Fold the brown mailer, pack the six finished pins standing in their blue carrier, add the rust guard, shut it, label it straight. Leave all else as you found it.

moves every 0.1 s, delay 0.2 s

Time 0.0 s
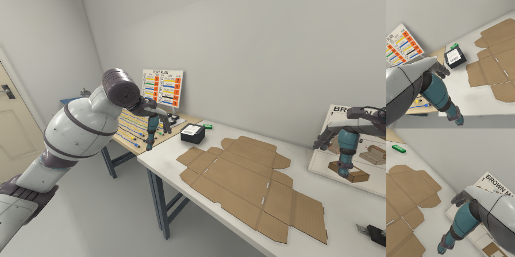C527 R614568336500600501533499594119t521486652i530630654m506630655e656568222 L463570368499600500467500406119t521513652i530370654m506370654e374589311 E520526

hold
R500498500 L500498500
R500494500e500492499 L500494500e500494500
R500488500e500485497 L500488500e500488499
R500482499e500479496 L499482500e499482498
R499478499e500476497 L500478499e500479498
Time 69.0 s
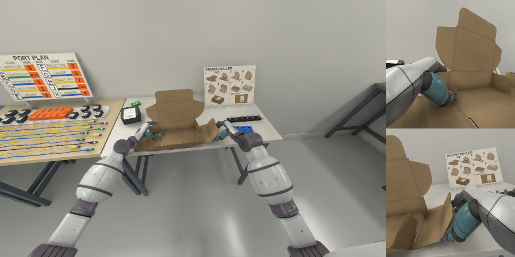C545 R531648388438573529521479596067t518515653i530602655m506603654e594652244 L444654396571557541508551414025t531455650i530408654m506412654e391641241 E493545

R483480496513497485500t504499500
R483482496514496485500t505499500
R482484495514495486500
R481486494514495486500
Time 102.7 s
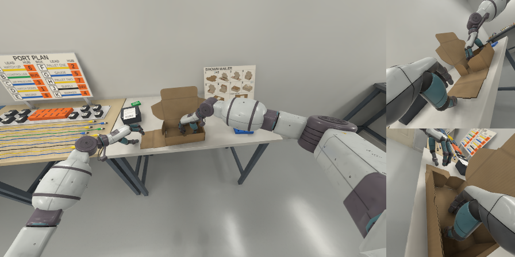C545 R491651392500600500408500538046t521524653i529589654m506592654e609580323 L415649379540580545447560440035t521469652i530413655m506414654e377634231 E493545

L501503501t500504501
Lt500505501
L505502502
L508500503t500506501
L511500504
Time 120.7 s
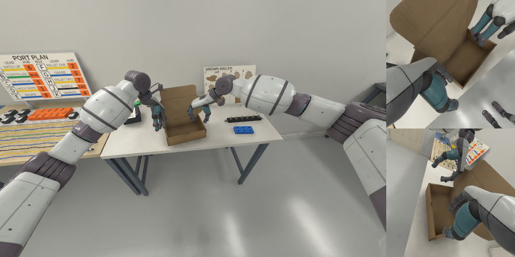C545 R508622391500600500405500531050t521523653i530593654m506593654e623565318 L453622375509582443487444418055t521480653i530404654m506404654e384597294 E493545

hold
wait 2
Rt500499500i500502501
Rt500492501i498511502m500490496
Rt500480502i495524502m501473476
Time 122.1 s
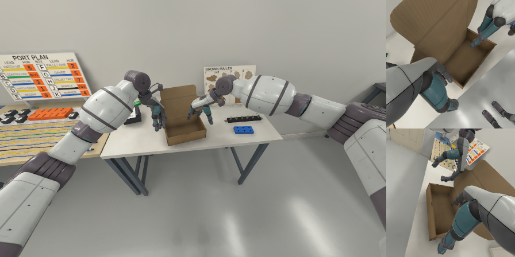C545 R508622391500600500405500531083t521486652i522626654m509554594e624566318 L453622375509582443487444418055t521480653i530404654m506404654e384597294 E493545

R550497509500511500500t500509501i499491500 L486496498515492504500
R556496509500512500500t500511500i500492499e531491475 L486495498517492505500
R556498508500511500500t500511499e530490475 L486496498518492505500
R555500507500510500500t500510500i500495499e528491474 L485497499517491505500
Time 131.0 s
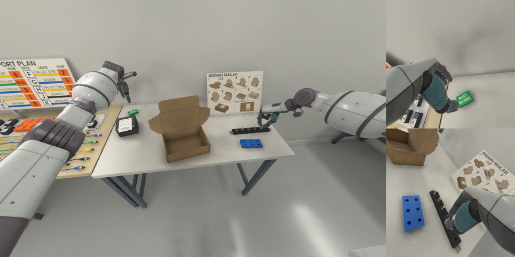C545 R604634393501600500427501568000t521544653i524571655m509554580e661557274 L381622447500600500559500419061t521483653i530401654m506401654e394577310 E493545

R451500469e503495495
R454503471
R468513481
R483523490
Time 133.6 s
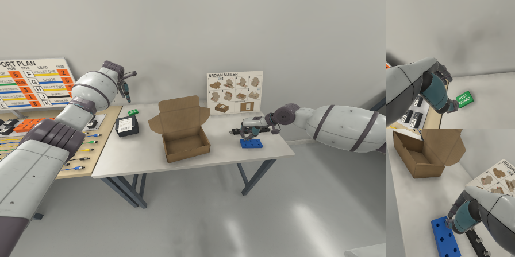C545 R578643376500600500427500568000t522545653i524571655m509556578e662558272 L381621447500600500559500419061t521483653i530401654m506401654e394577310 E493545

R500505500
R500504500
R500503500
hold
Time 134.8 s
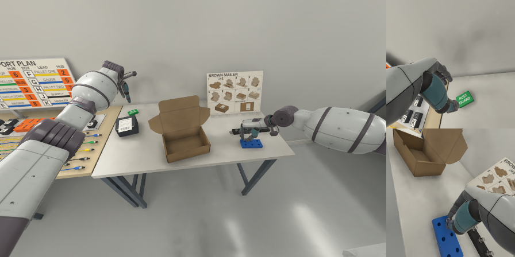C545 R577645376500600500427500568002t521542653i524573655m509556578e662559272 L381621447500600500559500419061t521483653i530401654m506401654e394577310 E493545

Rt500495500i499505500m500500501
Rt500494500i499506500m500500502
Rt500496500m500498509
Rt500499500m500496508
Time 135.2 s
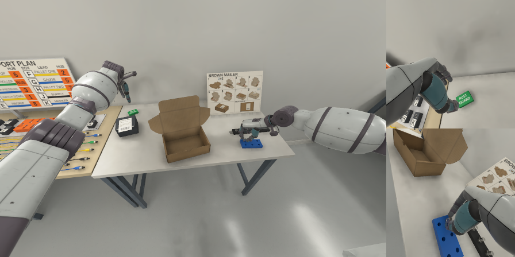C545 R577645376500600500427500568008t522538653i524577655m509556579e662559272 L381621447500600500559500419061t521483653i530401654m506401654e394577310 E493545

R501492501t500498500i500502500m500499508
R504479503m500501505
R515475511m500502505
R530485523m500500503
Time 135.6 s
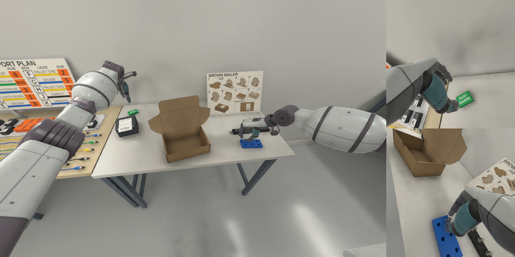C545 R578642376500600500427500568011t522536653i523580655m509554589e663558271 L381621447500600500559500419061t521483653i530401654m506401654e394577310 E493545

R541496532m500500502e497499508
R545501536
R545501537
R545500536
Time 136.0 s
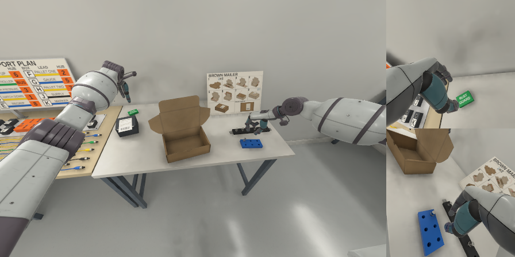C545 R593637388500600500427500568012t521535653i523581655m509554592e662557274 L381621446500600500559500419061t521483653i530401654m506401654e394577310 E493545

R541503532
R535510526
R524517518
R512520509e494506508
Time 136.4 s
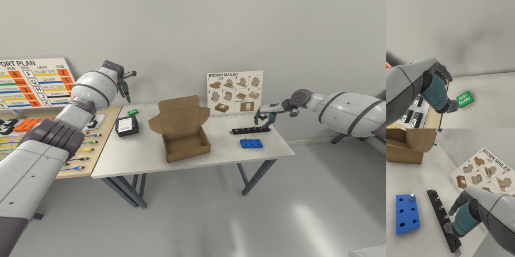C545 R609639401499600500426500568012t521535653i523581655m509554593e658561280 L381621447500600500559500419061t521483653i530401654m506401654e394577310 E493545

R502517502
R500509499
hold
R500500500
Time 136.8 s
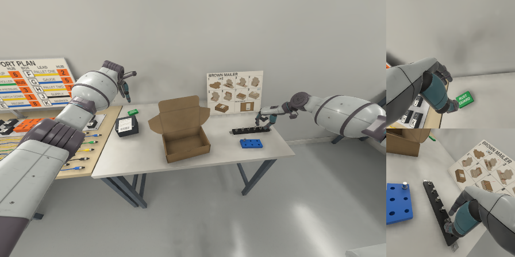C545 R612646404500600500427500568012t521535653i523581655m509554593e656564282 L381621447500600500559500419061t521483653i530401654m506401654e394577310 E493545

Rt500502500i500496500
Rt500504500i500495500
Ri501495500
Rt500504500i501495500
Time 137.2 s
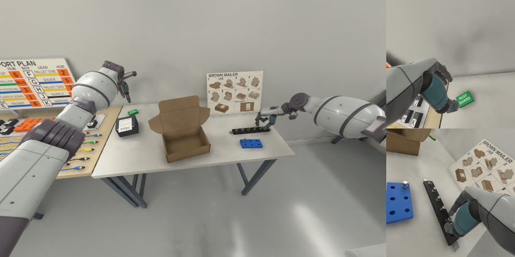C545 R612646404500600500427500568008t522537653i523577655m509554593e656563282 L381621447500600500559500419061t521483653i530401654m506401654e394577310 E493545

Rt500503500i501495500
Rt499503500i500495500
Rt499503500i500495500
Rt500499500i500499500
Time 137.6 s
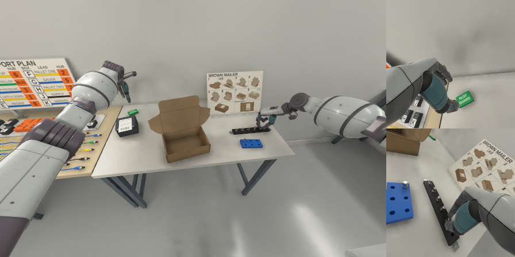C545 R612646404500600500427500568002t522541653i524572655m509554593e656563282 L381621447500600500559500419061t521483653i530401654m506401654e394577310 E493545

Rt501504499i501495498m500500499
Rt502510497i502490496m500500496
Rt501514496i502487495
Rm500500496
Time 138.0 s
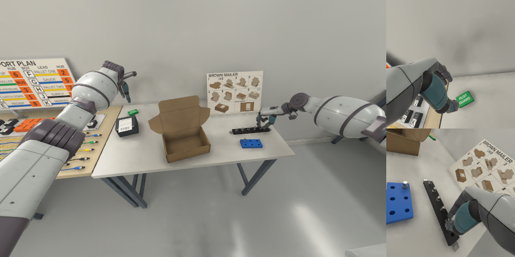C545 R612646404500600500427500568000t521541653i524570655m509554592e656563282 L381621447500600500559500419061t521483653i530401654m506401654e394577310 E493545

R500496500t502513496i502488496m500500496
R500489500m500500496
R498478498m500500496
R494468494m500500496
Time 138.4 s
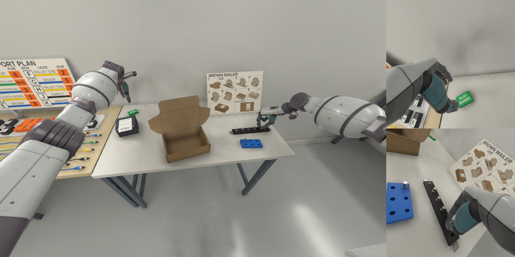C545 R612644404500600500427500568000t521543652i525569655m509554586e657563282 L381621447500600500559500419061t521483653i530401654m506401654e394577310 E493545

R486470485
R474483473m500500496
R466496463
R463500460
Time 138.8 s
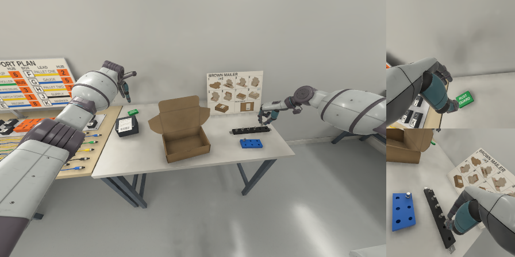C545 R607634398500600501427500568000t521543652i525570655m509555581e660558277 L381621447500600500559500419061t521483653i530401654m506401654e394577310 E493545

R463500461m500501499e510489481
R463502461
R471509468
R483520481
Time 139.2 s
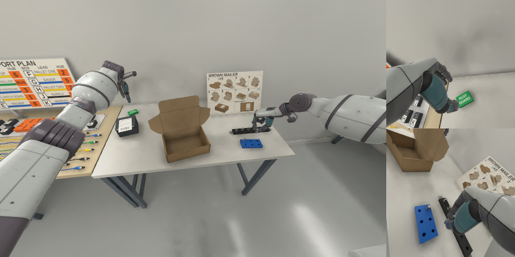C545 R592634381501600501427500568000t521543652i525570655m509555579e664554268 L381621447500600500559500419061t521483653i530401654m506401654e394577310 E493545

R494521494
R499513499
hold
hold
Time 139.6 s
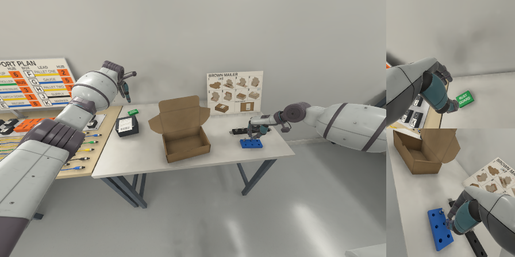C545 R587641376500600500427500568000t521543652i525570655m509555579e665556267 L381621447500600500559500419061t521483653i530401654m506401654e394577310 E493545

hold
hold
hold
R500502501
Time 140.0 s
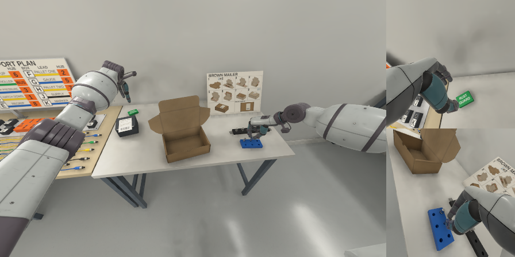C545 R587641376500600500427500568000t521543652i525570655m509555579e665556268 L381621447500600500559500419061t521483653i530401654m506401654e394577310 E493545

R499503502
R499503501
R499502500
R500502500
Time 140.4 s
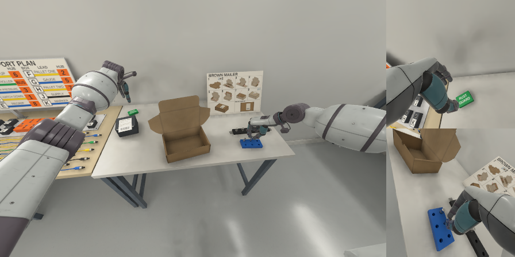C545 R587642377500600500427500568000t521543652i525570655m509555579e664556268 L381621447500600500559500419061t521483653i530401654m506401654e394577310 E493545

R500503500t504512497
R500503500
R500503500
R500503500
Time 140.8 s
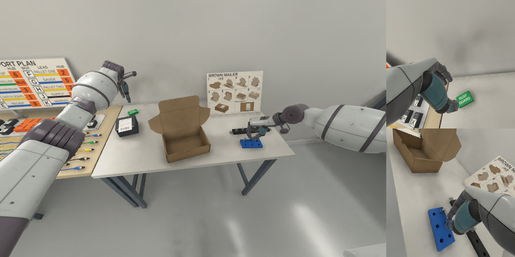C545 R587643376500600500427500568000t522543653i525570655m509555579e664556268 L381621447500600500559500419061t521483653i530401654m506401654e394577310 E493545

R500505500
R500505500
R500505500
R500503500
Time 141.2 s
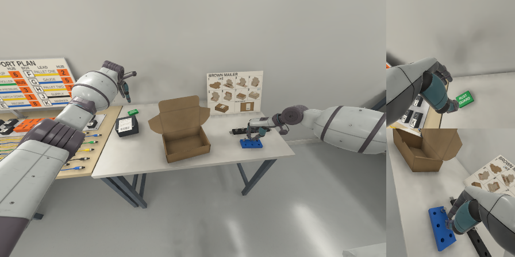C545 R587644377500600500427500568000t522543653i525570655m509555579e664557269 L381621447500600500559500419061t521483653i530401654m506401654e394577310 E493545

hold
R500500500
hold
hold
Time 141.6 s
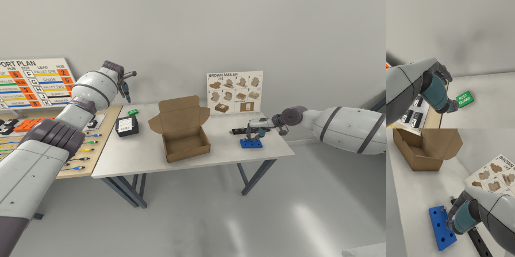C545 R587645377500600500427500568000t522543653i525570655m509555579e664557269 L381621447500600500559500419061t521483653i530401654m506401654e394577310 E493545

hold
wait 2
Rt501507498i501492498
Rt500501500i500499500
Rt500499500i500501500
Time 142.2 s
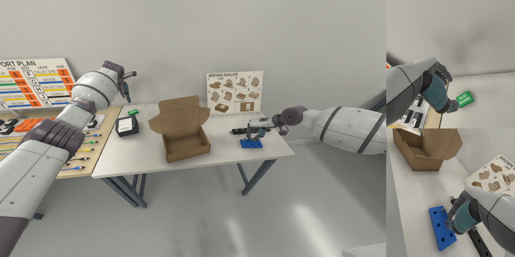C545 R587645377500600500427500568000t522543653i525570655m509555579e664557269 L381621447500600500559500419061t521483653i530401654m506401654e394577310 E493545

hold
Rt500499500
Ri500501500
Rt501496500i500504500
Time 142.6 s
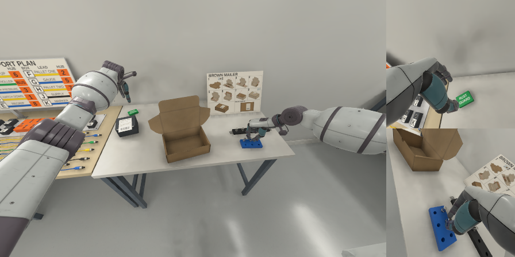C545 R587645377500600500427500568002t522541653i525571655m509555579e664557269 L381621447500600500559500419061t521483653i530401654m506401654e394577310 E493545

Rt501494500i499508500m500500502
Rt500495500m500499509
Rt499499500i499504500m500499511
R500495501t499500500i499502500
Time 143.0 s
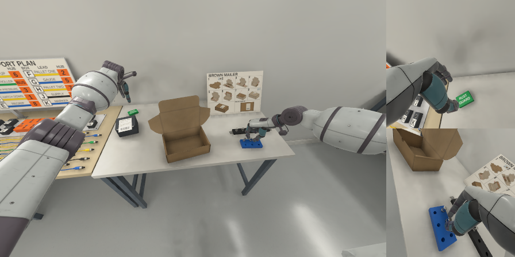C545 R587645377500600500427500568009t522536653i524577655m509555580e664557269 L381621447500600500559500419061t521483653i530401654m506401654e394577310 E493545

R502483504i499502500m499500505
R507476513
R517484528m500500502
R524495541
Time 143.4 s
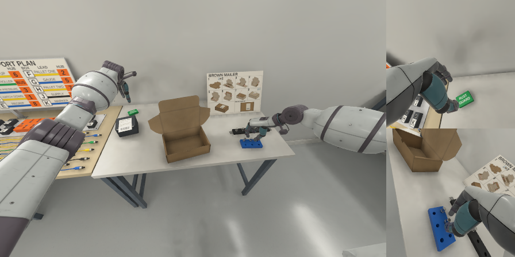C545 R588641378500600500427500568011t521536653i523580655m508554591e664556269 L381621447500600500559500419061t521483653i530401654m506401654e394576310 E493545

R528501546m500500501
R526503544
R521509535
R514515523
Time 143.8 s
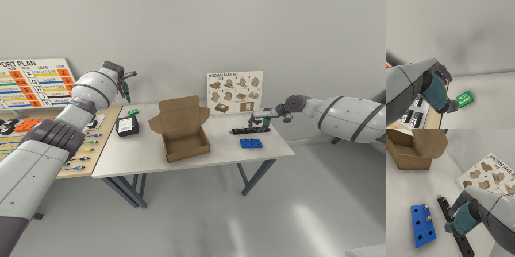C545 R597638394500600500427500568012t521536653i523581655m509554592e659560278 L381621447500600500559500419061t521483653i530401654m506401654e394577310 E493545

R507520511e493506510
R502518503
R501510500
hold
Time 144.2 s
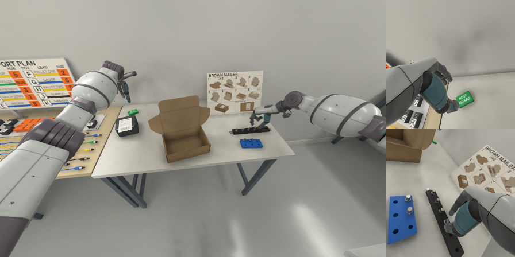C545 R602644402500600500427500568012t521536653i523581655m508554593e656564283 L381621447500600500559500419061t521483653i530401654m506401654e394577310 E493545

hold
Rt500502500i500496500
Rt500505500i501494500
Ri501494500
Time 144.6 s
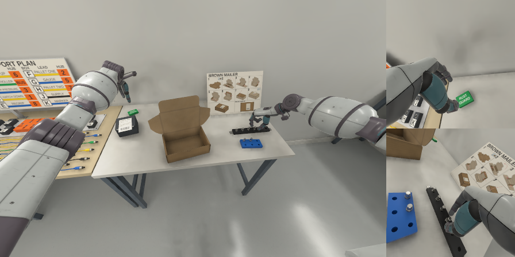C545 R602646402500600500427500568011t521536653i523580655m508554593e656564283 L381621447500600500559500419061t521483653i530401654m506401654e394577310 E493545

Rt500504500i501493500
Rt500504500i501494500
Rt500504500i501494500
Rt500501500i500498499
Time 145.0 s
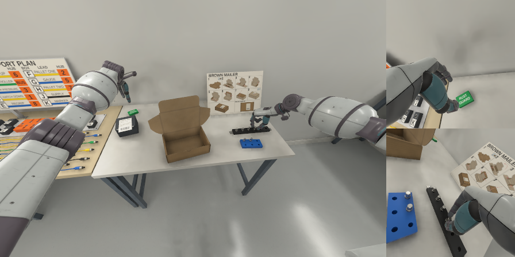C545 R602646402500600500427500568002t521541653i524573655m508554593e656564283 L381621447500600500559500419061t521483653i530401654m506401654e394577310 E493545

Rt501504499i501494498
Rt501509497i502489496m500500496
Rt501514496i502485495
R500497500t501513496m500500496
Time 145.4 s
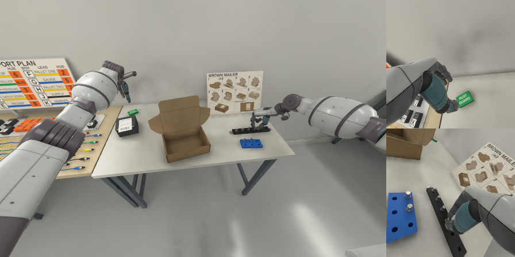C545 R602646402500600500427500568000t522542653i525570655m508554592e656564283 L381621447500600500559500419061t521483653i530401654m506401654e394577310 E493545

R500490500m500500496
R500481498t502513496m500500496
R499470493m500500496
R496469482m500500496
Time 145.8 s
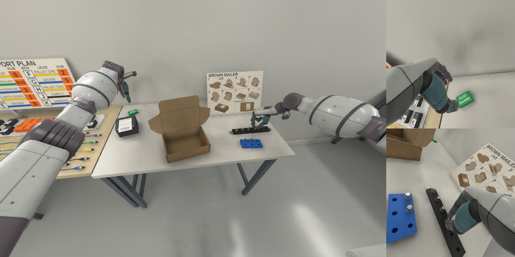C545 R602643402500600500427500568000t521543653i524569655m508554586e656564282 L381621447500600500559500419061t521483653i530401654m506401654e394577310 E493545

R493480466
R491494452t503513496m500500496
R490501447
R491506454
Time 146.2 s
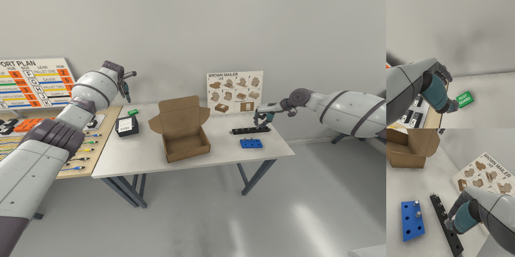C545 R600634390501600500427500568000t520543653i524570655m508554581e663557272 L381622447500600500559500419061t521483653i530401654m506401654e395577310 E493545

R494518471m500501498
R497523488
R499516499499500501500
R500505501
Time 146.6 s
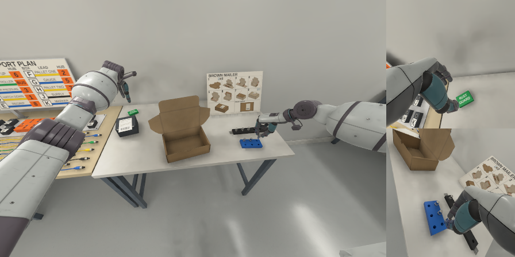C545 R597640377500600501427500568000t521543653i524570655m508555578e666555264 L381621447500600500559500419061t521483653i530401654m506401654e394577311 E493545

hold
hold
hold
hold
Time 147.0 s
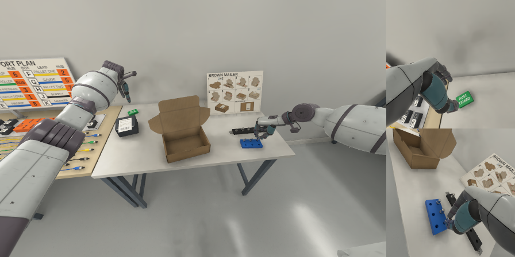C545 R597641377500600500427500568000t521543653i524570655m508556578e666555264 L381621447500600500559500419061t521483653i530401654m506401654e394577310 E493545

R500502501
hold
R501502500
R500502499
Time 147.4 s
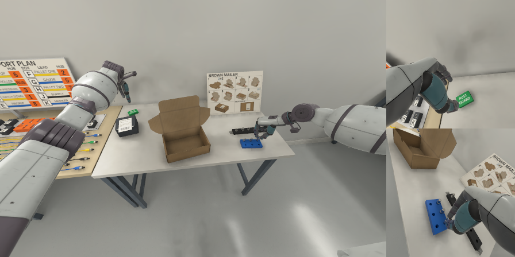C545 R597641377500600500427500568000t521543653i524570655m508556578e666555264 L381621447500600500559500419061t521483653i530401654m506401654e394577310 E493545

R500503499
R500503500
R500503501
R500503500
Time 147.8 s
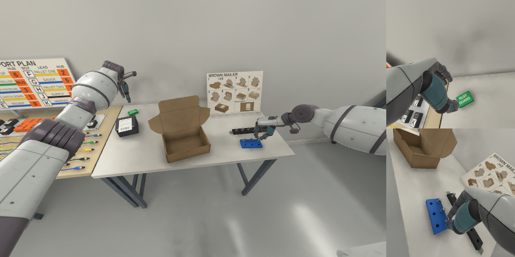C545 R597642377500600500427500568000t521543653i524570655m508556578e666555264 L381621447500600500559500419061t521483653i530401654m506401654e394577310 E493545

R500504500t504513496
R500505500
R500505500e500498501
R500505499
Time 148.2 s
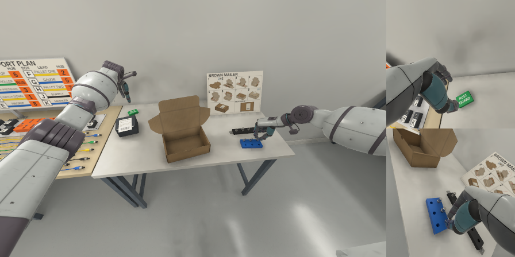C545 R597644377500600500427500568000t521543653i524570655m508556578e666556264 L381621447500600500559500419061t521483653i530401654m506401654e394577310 E493545

R500503500
hold
R500500500
hold
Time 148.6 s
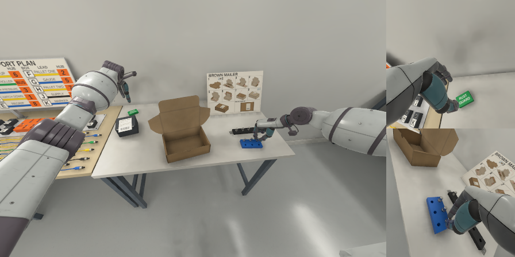C545 R597645377500600500427500568000t521543653i524570655m508556578e666555265 L381621447500600500559500419061t521483653i530401654m506401654e394577310 E493545

hold
hold
hold
hold
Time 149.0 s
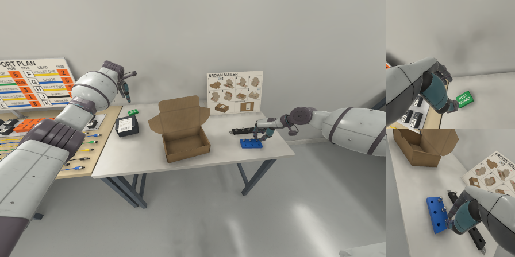C545 R597645377500600500427500568000t521543653i524570655m508556578e666555265 L381621447500600500559500419061t521483653i530401654m506401654e394577310 E493545

Rt503511497i502488496
Rt502505499i501495499
Rt500499500i500501500
hold
Rt500499500
Ri500501500
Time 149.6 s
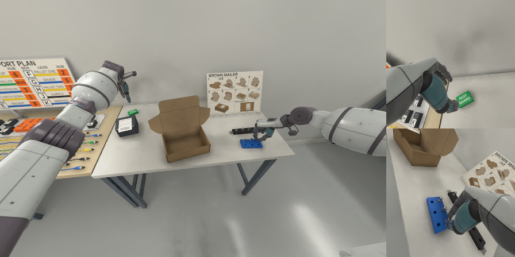C545 R597645377500600500427500568002t521541653i524571655m508555578e666555265 L381621447500600500559500419061t521483653i530401654m506401654e394577310 E493545

Rt500498500i499502500
Rt501494500i499508500m500500502
Rt501494500m500499506
Rt500497500m500499510
